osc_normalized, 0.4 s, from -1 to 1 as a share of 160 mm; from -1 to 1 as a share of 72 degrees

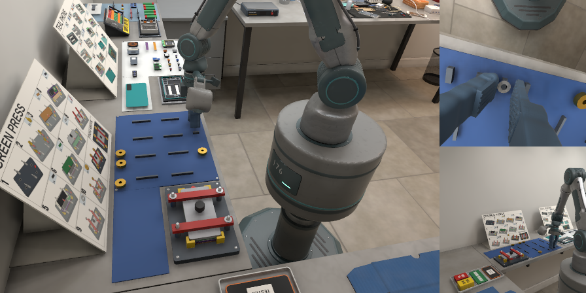R 363 -236 23, 6 17 -98, 28 94 18, 21. Base. Camera 754 540 657, -41 -65 -64, -87 49 6

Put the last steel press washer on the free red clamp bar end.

[-0.003, 0.001, -0.063, 0.000, 0.000, 0.000, 0.54, 0.000, 0.000, 0.000]
